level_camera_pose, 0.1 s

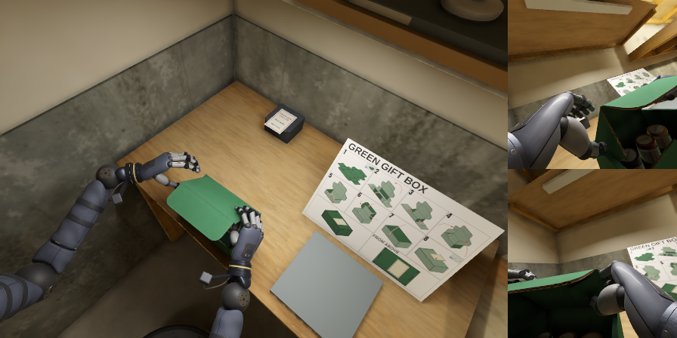R -25 738 344, -29 29 91, 61 -68 41, 3, tips 14 43 122, 21 59 125, 4 62 124, -12 66 121, -27 65 109. L -174 725 455, 79 61 1, -57 75 -35, 64, tips 15 -8 124, 21 -87 125, 4 -87 125, -13 -87 122, -27 -88 110. Base. Camera 1714, 3 83 56, 100 -3 0
R494684336471529591561432541003t500500500i500500500m500500500r500500500l500500500 L457681364579561501443575465064t500500500i500500500m500500500r500500500l500500500 B500500500

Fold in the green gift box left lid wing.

R494686337471529591561433541000t500515494i499488496m500490495r500493498l501500500 L451676366575566505441570461051t500489500i500507500m500504500r500504500l500503500
